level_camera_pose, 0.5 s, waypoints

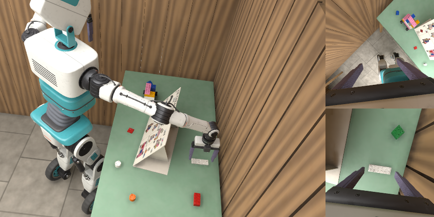R 367 1397 930, 0 100 0, 100 0 -5, 114. L -335 987 1410, 0 100 0, 78 0 -62, 128. Base. Camera 2182, 8 74 67, 99 -11 0
R592849483500600500600500495114 L416747602500600500578500438128 B500500500

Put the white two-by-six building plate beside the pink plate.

R592857483500600500600500494114
